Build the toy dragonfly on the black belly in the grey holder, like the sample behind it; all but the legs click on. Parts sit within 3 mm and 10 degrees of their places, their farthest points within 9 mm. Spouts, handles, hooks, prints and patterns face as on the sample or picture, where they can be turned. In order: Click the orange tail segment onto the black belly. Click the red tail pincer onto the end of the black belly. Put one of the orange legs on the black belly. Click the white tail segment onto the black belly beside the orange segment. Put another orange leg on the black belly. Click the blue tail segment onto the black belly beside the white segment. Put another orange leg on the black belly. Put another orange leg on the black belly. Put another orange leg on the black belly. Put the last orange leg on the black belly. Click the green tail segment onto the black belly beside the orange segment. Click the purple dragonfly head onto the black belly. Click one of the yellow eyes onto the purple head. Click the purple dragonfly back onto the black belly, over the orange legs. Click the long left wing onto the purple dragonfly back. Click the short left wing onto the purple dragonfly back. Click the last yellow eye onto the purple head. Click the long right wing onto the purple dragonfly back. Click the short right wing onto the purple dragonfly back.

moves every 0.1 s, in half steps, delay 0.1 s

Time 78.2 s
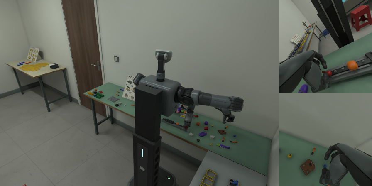C528 R697744563500600499589500546014t517526607i526567609m506544575r487541567e650647482 L610770582500600500535500594003t517468608i525441609m506456575r487460567e540697620

Lt500498500i499505500
L498502500t500497500i499505500
L500506500t500496500i499505500
L500512500t500496500i500504500
L500514498498500500500t500496500
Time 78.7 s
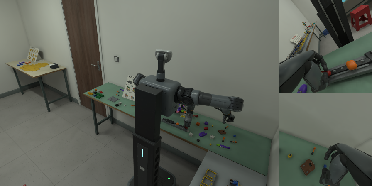C528 R697744563500600499589500546014t517526607i526567609m506544575r487541567e650647482 L610771582500600500535500594000t517465608i524448609m506456575r487460567e540697620

L500514498t500496500
L498520500
L498526500
L498530500t500498501
L500534500
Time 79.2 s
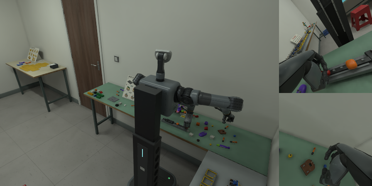C528 R696744563500600499589500546014t517526607i526567609m506544575r487541567e650647482 L610772582501600499535500594000t517462606i524450607m506456575r487460567e541697619

Lt500499502
hold
R506504500
Lt500501502i500500501m500500499
R506502502500502500500t500502500i500498500 L500526502t501499501i500501500m500500498r500500498
R512502512502514502500t501504499i500496499m500500499r500500499 L498504502t500502502i500497502m500500499r500500499
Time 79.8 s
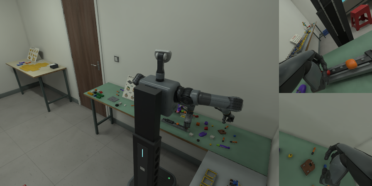C528 R696744563500600499589500546014t517526607i526567609m506544575r487541567e650647482 L610773582501600500535500594000t517462604i524450606m506456574r487460567e541697618

R518502524506526504500t500502500i500498500m500501500r500499500 L498472502t500508504i501489503e492492522
R522502534508538504500t500505498i499496498m500500499r500500499 L496428504500498502500t500512504i501484503m500500501r500500501
R525498544510550502500t499499501i500501501m500500501r500500501 L488394510500496500500i501486501
R527496550512558500500 L472382522500492500500t500506500m500500501r500500501
R529498554514562498500 L456384539500486500500
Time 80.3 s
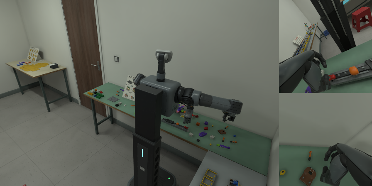C528 R703744572499600508600501509009t517529607i526564609m506544575r487540567e653657489 L607753584501600500532500595012t517474608i526434609m506456574r487460566e536694629

R531508556514564498500t500499500 L435408561500478500500
R531520554514564496500 L417440579498470502500
R531544554512562494500 L403470589498466502500
R527568552512558494500 L397490593498464502500
R516590538508542494500 L395500593498462502500
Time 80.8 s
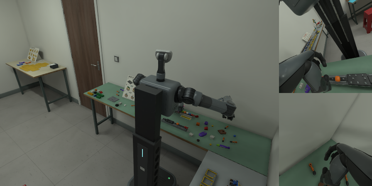C528 R711751585508598518591500458011t517528607i526565609m506544575r487540567e654671505 L588738602501600500509500600013t517474607i526433609m506456575r487460566e513692642

R510596520504526496500 L399502593498464502500
R504584506502512496500e485528556 L399504591500464502500e364460504
R502564500e492510538 L399502589500464502500
R502536498500500498500e496502524 L399502591498464502500
R500518498e498500512 L399504593498464500500
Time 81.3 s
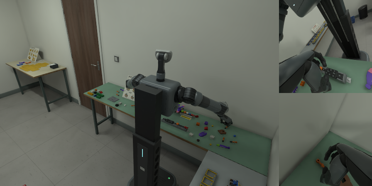C528 R713772589514597519582500443011t517528607i526565609m506544575r487540567e650682525 L558738629500600499472501596013t517474607i526433609m506456575r487460566e469681643

L399504593500464500500
R500502502 L397504591500464502500
R500500502 L397502591498464502500
L399504591498464502500
L399504591498464502500
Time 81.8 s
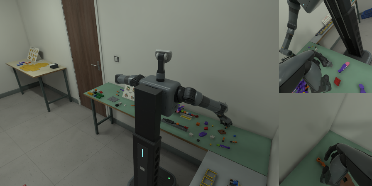C528 R713773589514597519582500443011t517528607i526565609m506544575r487540567e650682526 L533738651501600499444501583013t517474607i526433609m506456575r487460566e450667636

L399504591500464500500e472444480
L399502593500464500500e480454484
L399504591500464502500e486468488
L399506591500464502500e492484492
L403506589500466500500
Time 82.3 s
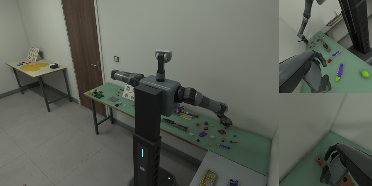C528 R713773589514597519582500443011t517528607i526565609m506544575r487540567e651682525 L503739679500600500418500557013t517474607i526433609m506456575r487460566e442653631

L413510581500470500500
L427520565498474502500
L451528545500482502500
L472534526500490502500
L490524510
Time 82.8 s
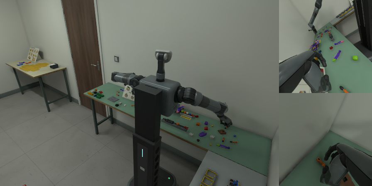C528 R713773589514597519582500443011t517528607i526565609m506544575r487540567e650682525 L486743694501600499408501540013t517474607i526433609m506456575r487460566e442659631

hold
L500500500
hold
hold
R500480500
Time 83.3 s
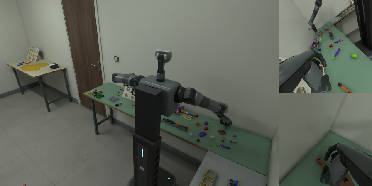C528 R713773589514597519582500443011t517528607i526565609m506544575r487540567e650682525 L485745695500600499408500539013t517474607i526433609m506456575r487460566e443662631

R502464498
R518472492502502500500
R528494488
R522516490
R510528498 L502500500
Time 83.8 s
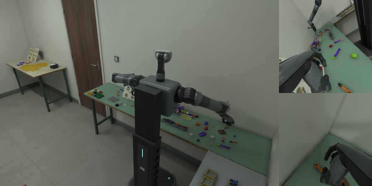C528 R717768588514597520582500442011t517528607i526565609m506544575r487540567e652679523 L485745695500600499408500539013t517474607i526433609m506456575r487460566e443662631

R502526500
R500514500
R500506498
hold
hold
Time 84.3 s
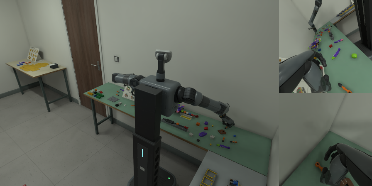C528 R717773587514597520582500442011t517528607i526565609m506544575r487540567e650682526 L485745695500600499408500539013t517474607i526433609m506456575r487460566e443662631

hold
R500508500
R500516500
R498520498
R500518498
R500522498
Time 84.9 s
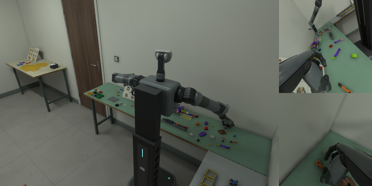C528 R717776587514597520582500442011t517528607i526565609m506544575r487540567e650683527 L485745695500600499408500539013t517474607i526433609m506456575r487460566e443662631

R500524500
R500520500e494502520
R500512500e498496518
R500508500
R500512500
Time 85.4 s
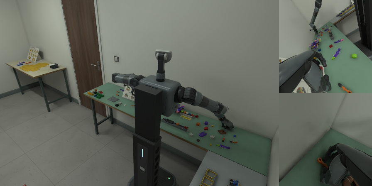C528 R717781587514597520582500442010t517528607i526565609m506544575r487540567e648684532 L485745695500600499408500539013t517474607i526433609m506456575r487460566e443662631

Rt500499501
hold
Rt500499502
hold
Rt500501502i500497500
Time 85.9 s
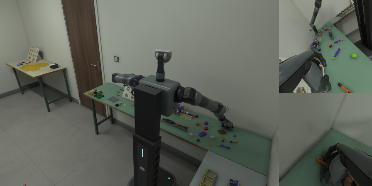C528 R717781587514597520582500442010t517528606i526565609m506544575r487540567e648684532 L485745695500600499408500539013t517474607i526433609m506456575r487460566e443662631

R500506498t500504501i499495500
R500504498
R502504498i499495500
Ri499495500
Ri499495500
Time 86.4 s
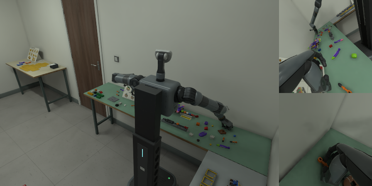C528 R717781588514597520582500442005t517531607i525559609m506544575r487540567e648684532 L485745695500600499408500539013t517474607i526433609m506456575r487460566e443662631

Rt500502500i499495500
R502504496t500499500i500500499
Rt501502499i500498498m500500499r500500499
Rt501505498i500496497m500500497r500500497
Rt501507498i500494497 L502500500
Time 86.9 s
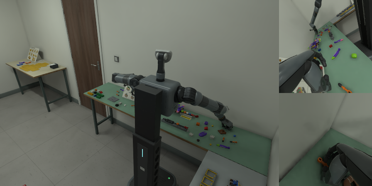C528 R717781587514597520582500442002t518531607i525556608m506544575r487540567e648684532 L485745695500600499408500539013t517474607i526433609m506456575r487460566e443662631

R500502498m500500497r500500497
R500502500t500507498i499493497m500500497r500500497 L500500500
R500498500m500500497r500500497
R500474500m500500497r500500497
R498444500t502505499i500494497m500500497r500500497
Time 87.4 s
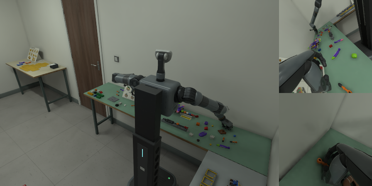C528 R717780587514597520582500442000t516533606i525555609m506544570r487541562e648684532 L485745695500600499408500539013t517474607i526433609m506456575r487460566e443662631

R492414502500494500500i500495497m500500497
R476400504500484500500i499494497m500500497r500501497
R442404509500464500500t502506498i500493496m500500497
R408422513500444502500m500500497r500501498
R386454515500430502500r500501499
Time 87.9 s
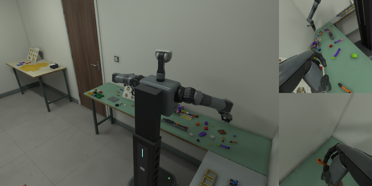C528 R709757589511597522591499459000t517533607i525555609m506544566r487541558e655671516 L485745695500600499408500539013t517474607i526433609m506456575r487460566e443662631

R378478520500422502500m500501498r500501499
R374496522500420502500r500501499
R376500524500420502500
R374502524500420502500 L500500500
R374500524500420502500
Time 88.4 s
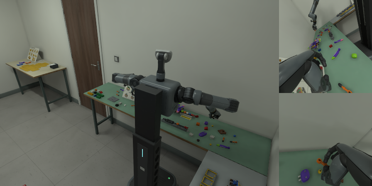C528 R673753595492597523594500534000t517533607i525555609m506545563r486543556e656659500 L485745695500600499408500539013t517474607i526433609m506456575r487460566e443662631

R374500524500420502500
R376500526502420502500
R376502526502420502500
R374510526502420502500
R380532525502424500500
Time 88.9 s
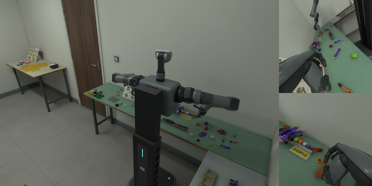C528 R642754600480597513553500585000t517533607i525555609m506545563r486543556e656657501 L485745695500600499408500539013t517474607i526433609m506456575r487460566e443662631

R394558523502432500500 L500500500
R424578517500452502500
R456588511500470500500
R480580504500486500500
R492560502
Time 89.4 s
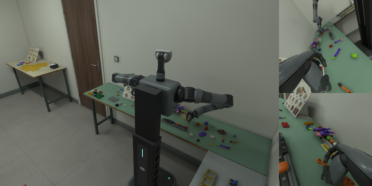C528 R621772605476597502510500599000t517533607i525555609m506545563r486543556e657663520 L485745695500600499408500539013t517474607i526433609m506456575r487460566e443662631

R498538500
R500522500502498500500t501505498i499494496
R500514500t501503499i500496497
R502510500500500500500t501502500i500497498m500500501r500500501
R500508500m500500502
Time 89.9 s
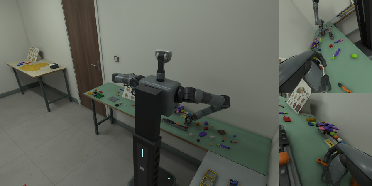C528 R621780605476597503509500600001t517533607i525555609m506545563r486543556e655668526 L485745695500600499408500539013t517474607i526433609m506456575r487460566e443662631

R500508500r500499502
R500506500t501503499
R500506500
Rt501504499i500496498
Rt501505499i500495497m500500499r500501499
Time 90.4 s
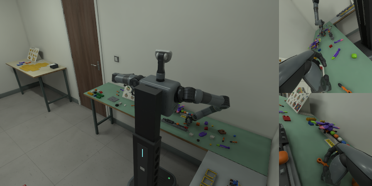C528 R621781605476597503509500600002t517532607i525555609m506545565r487542558e655669527 L485745694500600499408500539013t517474607i526433609m506456575r487460566e443662631

Rt501506499
Rt501506498i499494496
Rt501505498i500495497
R502502500t500502500i500498499
R502500500t500499500i500501500
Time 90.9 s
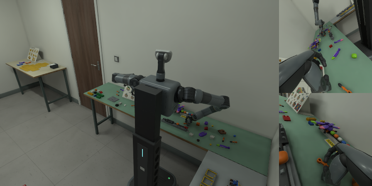C528 R621781605476597502509500600001t517532606i525555608m506545564r486543557e655670526 L485745695500600499408500539013t517474607i526433609m506456575r487460566e443662631

Rt500498500i500502500
R500500498t500497500i500502500
R500496498t500497500i500502500
R500492500t500493502i501507500m500500502r500499502
R500484500t500495501i501509500m500499505r500499505
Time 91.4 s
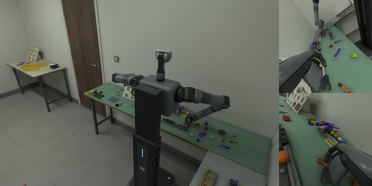C528 R621780605476597502509500600006t517529606i525557609m506545564r486543557e655669526 L485745695500600499408500539013t517474607i526433609m506456575r487460566e443662631

R498478500t501498500m500498507r500498507
R500484500t500501500m500499507r500498506
R500494500m500500506r500499504
Rr500500503
hold
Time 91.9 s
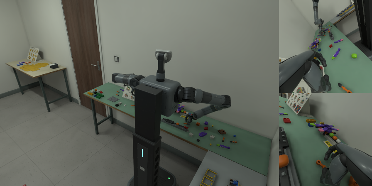C528 R621777605476597502509500600012t517526608i526566609m506544573r487540565e656667525 L485745695500600499408500539013t517474607i526433609m506456575r487460566e443662631

R500496500t500499500i500501500m500500501r500500501 L504500498
R500472500 L522498490500506500500t500497499i500502499
R502444498500502500500 L544498477500512500500t500499500i500501500
R506418496500504500500 L566498465502516500500t501497499i500503499m500500499
R510400492500508500500 L583498457502520500500t501494498i500505498m500500497r500500497e508498510
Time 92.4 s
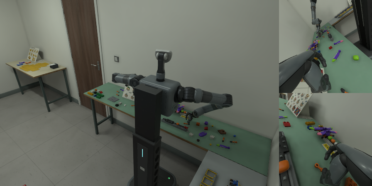C528 R621769605476597503510500599013t517526608i526567609m506544575r487540567e657663523 L491745692500600499410500544011t517473607i526434608m506456575r487460566e444662631

R524388486500516498500 L599496451500526500500t500501501i500500501m500500501r500500501
R540386478498528496500 L609496447500528500500m500500501r500500501
R560404465498544496500 L611496443500528500500
R577430453496558494500 L611496443502530498500
R589462447496564492500 L613496445502530498500
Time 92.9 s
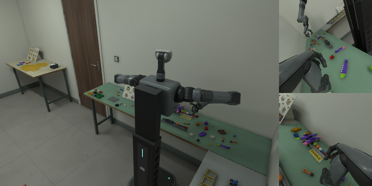C528 R632741598481598508537500593013t517526608i526567609m506544575r487540567e657648504 L519745678500600499424500565011t517473608i526434609m506456575r487460567e448666635

R591486449494566492500 L613496445500528500500
R593500451494568494500 L613498445500528500500e562536531
R595504451492568494500 L613498447502530500500e570536529
R595504449492568494500 L611498447502528498500e578540527
R593504447490568494500 L605498447500526498500
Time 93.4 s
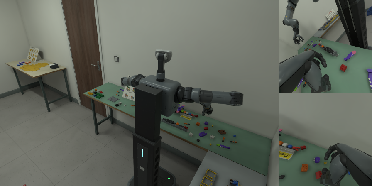C528 R657738585493599511584500555013t517526608i526567609m506544575r487540567e654642492 L550745663500600500444500583012t517473608i526434609m506456575r487460567e464677643

R593504447490568496500e502500506 L593498451500524500500
R593502451490568498500e506502516 L581496459500522500500
R593504453490566500500 L564498469500516500500
R589508451490564500500 L546498477502512498500
R581512455490558500500 L524500486
